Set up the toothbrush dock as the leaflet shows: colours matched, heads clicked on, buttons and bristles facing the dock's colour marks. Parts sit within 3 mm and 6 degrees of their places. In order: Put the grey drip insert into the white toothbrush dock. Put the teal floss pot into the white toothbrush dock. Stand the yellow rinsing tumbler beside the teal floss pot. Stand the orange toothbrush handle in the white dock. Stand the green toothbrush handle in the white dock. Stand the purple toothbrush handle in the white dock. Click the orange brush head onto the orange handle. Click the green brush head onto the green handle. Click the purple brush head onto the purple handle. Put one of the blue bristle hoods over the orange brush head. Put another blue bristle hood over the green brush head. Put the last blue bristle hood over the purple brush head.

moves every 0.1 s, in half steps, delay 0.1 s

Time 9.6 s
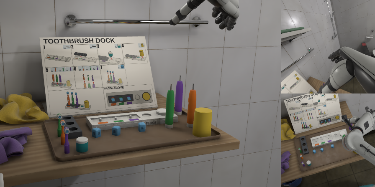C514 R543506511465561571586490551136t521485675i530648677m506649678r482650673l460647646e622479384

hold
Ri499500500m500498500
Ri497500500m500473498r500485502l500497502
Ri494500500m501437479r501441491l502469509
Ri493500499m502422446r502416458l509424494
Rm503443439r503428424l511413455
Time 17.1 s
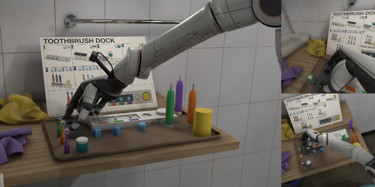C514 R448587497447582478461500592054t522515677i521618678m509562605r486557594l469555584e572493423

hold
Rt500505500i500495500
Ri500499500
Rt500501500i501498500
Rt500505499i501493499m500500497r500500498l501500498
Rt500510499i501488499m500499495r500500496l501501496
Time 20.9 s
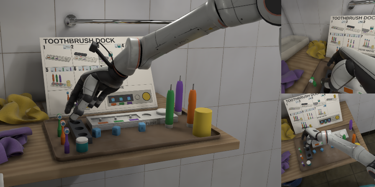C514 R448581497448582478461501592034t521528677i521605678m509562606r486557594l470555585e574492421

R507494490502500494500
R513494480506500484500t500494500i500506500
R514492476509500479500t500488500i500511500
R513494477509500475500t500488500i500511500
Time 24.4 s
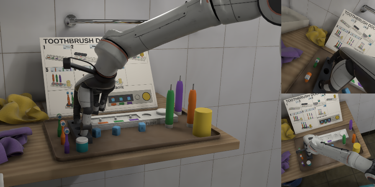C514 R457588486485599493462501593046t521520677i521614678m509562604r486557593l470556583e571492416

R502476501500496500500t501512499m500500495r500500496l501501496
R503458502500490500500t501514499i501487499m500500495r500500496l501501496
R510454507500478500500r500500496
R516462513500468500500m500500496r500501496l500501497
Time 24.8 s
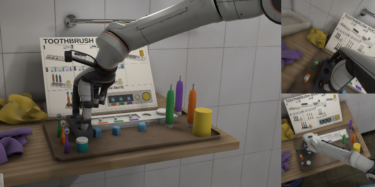C514 R457583487485599492457501590045t522521677i521613678m509561598r486557588l470557579e572491416

R521470519499464502500m500500496r500501496l500501497
R523478523499464502500
R523486523500464500500m500500496r499501496l500501497
R523492523500464500500
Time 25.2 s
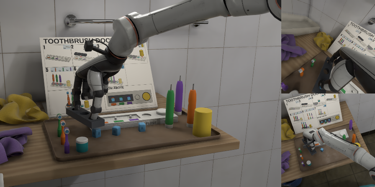C514 R461577491489599488432501573045t522521677i521613678m509561593r486558583l470558575e577491418

R522494522499464502500t500513498m500501497r499501497l500501498
R522496522499464502500
R522496522499464502500m500502498r500502498l500501499
R520498521499462502500
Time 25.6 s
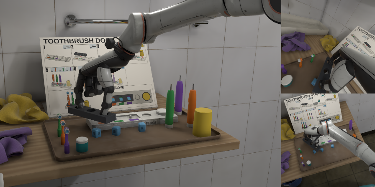C514 R465576495492599485416501554046t521521677i521613678m509562590r486559580l469559573e576491421

R519500518500462500500
R521500519500464500500
R521500519500464500500
R521500519498464499500
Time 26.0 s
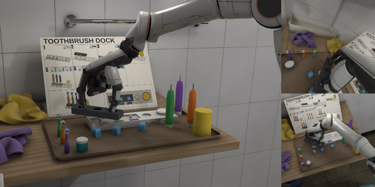C514 R469577499496599484404501529046t521521676i521613678m509564589r486560580l469560572e574494428

R521500519498464499500
R521500519497462501500
R523500520499462502500
R522502522500464500500
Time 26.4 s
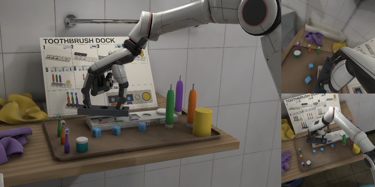C514 R473577504500598482400500500046t521521676i521613678m509564589r486560580l469560572e570498437

R524504521498464499500
R524506521498466499500
R523506523499470497500
R521508519499476497500
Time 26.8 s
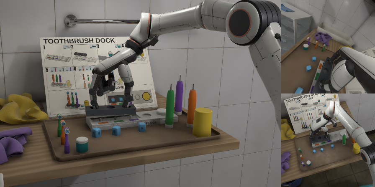C514 R478578509504598483403500474046t521521676i521613678m509564589r486560580l469560572e566505447

R516514513498482499500
R510514507498490499500
R505510503
R503502499
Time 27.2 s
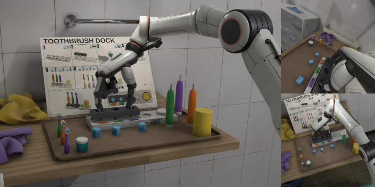C514 R481581512507598483407500463046t521521676i521613678m509564589r486560580l469560572e563510453

R501498498500498500500
hold
R501498498
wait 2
R503500499500502500500
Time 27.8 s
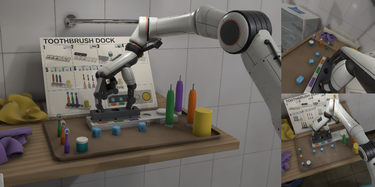C514 R481581511507598483407500462046t521521676i521613678m509564589r486560580l469560572e563511453

R504504498
R504506498500502500500
R504504498500502500500
hold
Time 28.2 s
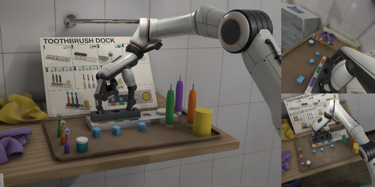C514 R482582511507598483407500464046t521521676i521613678m509564589r486560580l469560572e564510453

R503500499
Rt502513499r500501499
R501502498
R501502498
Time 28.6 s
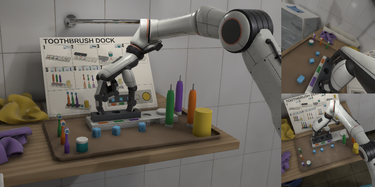C514 R482583511507598483407500464046t521521676i521613678m509564589r486561579l469560572e564510453

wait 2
Rt500509499i500491499
Rt500502500i500498500
Rt500499500i500501500
Rt500498500i500501500
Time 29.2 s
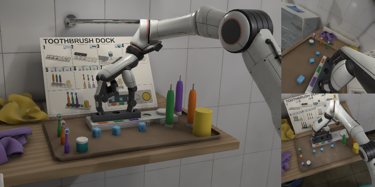C514 R482583511507598483407500464047t522520677i521614678m509564589r486561579l469560572e564510453

Rt500498500i500502500
Rt500498500i500502500
Rt500496500i500503500
Rt500496500i500502500m500499505r500498503l501498503
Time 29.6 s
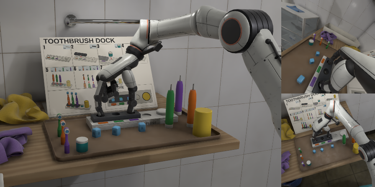C514 R482583511507598483407500464052t521517677i521617678m509564589r486561579l469560572e564510453

Ri500501500m500499508r500498505l501497504
Rt500499500m500499508r500495507l501497508
Rm500500509r500498508l500500505
Rm500500508r500500506l500499504
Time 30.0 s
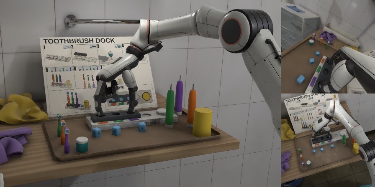C514 R482583511507598483407500464054t521515677i521618678m509562597r486557586l469556578e564510453

R501492498500502500500m500500507r500501505l500500502
R500472493498506499500r500500503l500500502
R496456481497512501500r500500503l501500502
R488462461497522501500l501500502
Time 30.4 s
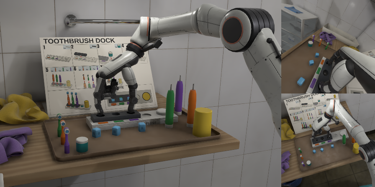C514 R481579510507598482406500467054t521515677i521618678m509562605r486557592l469556582e564509452

R483478443496530499500r500500502l501500502
R482492440496534499500l500499502
R484498444496536499500
R487500448496534499500
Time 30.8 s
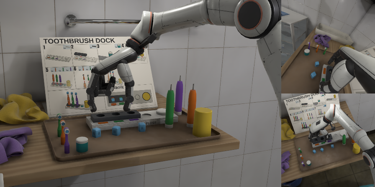C514 R477576497502597477400501493054t521515677i521618678m509562605r486557594l469555584e570498437

R487500451494534501500l501500500
R486500452496534502500
R489502452496534502500
R489502452496534502500
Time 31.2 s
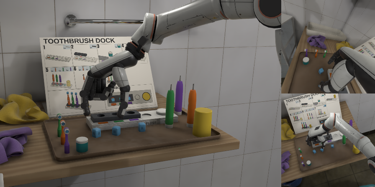C514 R474576487497596474401501516054t521515677i521618678m509562605r486557594l470555584e575494428

R489502452496534502500
R487500451496534502500
R487500448496534502500
R486500445496534502500
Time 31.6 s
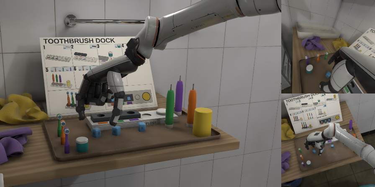C514 R470577477489595472409501542054t521515677i521618678m509562605r486557594l470555584e582489417

R486502445496530502500
R487502448498526503500
R488502453498522503500
R489502462498516503500
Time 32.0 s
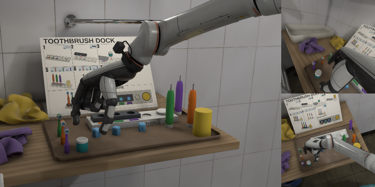C514 R466578464480594474422501562054t521515677i521618678m509562605r486557594l470555584e590487407

R493502471497510501500
hold
R501498496
hold
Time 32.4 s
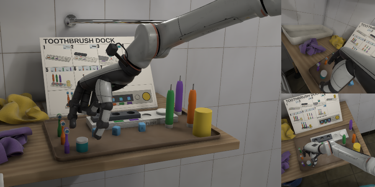C514 R465578460479594474425501566054t521515677i521618678m509562605r486557594l470555584e591487406

hold
hold
R502498501
hold
R502500501
R501500503
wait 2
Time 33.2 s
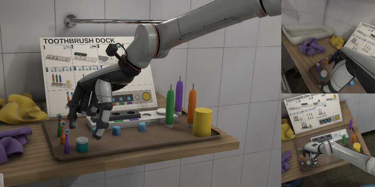C514 R465579460479594473424501566054t521515677i521618678m509562605r486557594l470555584e591487406

R499518497t500501500i500499500
R496536495t500507500i500493500
R494540494t500512500i500488500
R496530495t500512500i500488500
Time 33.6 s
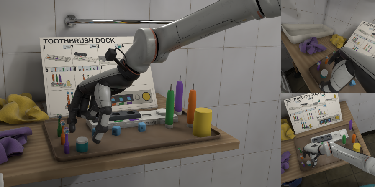C514 R464584460479594474424501565049t522518677i521614678m509562605r486557594l470555584e588488408

R501516496t500510500i500488500
Rt500509500i500495500
Rt500502500i500495500
Rt500503500i500497500
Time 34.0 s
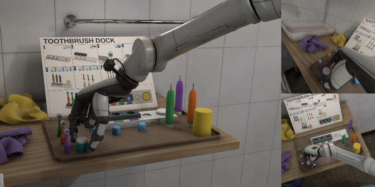C514 R464587459479594473424501566031t521530677i521602678m509562605r486557594l470555584e588488408

hold
Ri500498500
Rt500505500i500495500
Ri500495500
